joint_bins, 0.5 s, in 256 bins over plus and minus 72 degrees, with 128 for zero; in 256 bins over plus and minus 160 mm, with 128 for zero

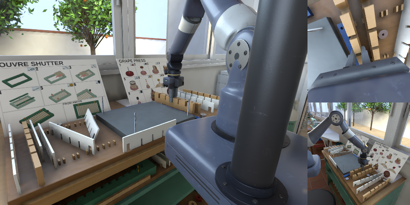R joints 11 56 75 0 49 -27, 571 -103 67, 0 0 -100, 27 -96 0, 18. Torso joints 513. Base. Camera -182 360 317, 87 -40 -29, -42 -91 2

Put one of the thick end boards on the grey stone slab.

126 109 131 128 144 130 0 128 128 128 128
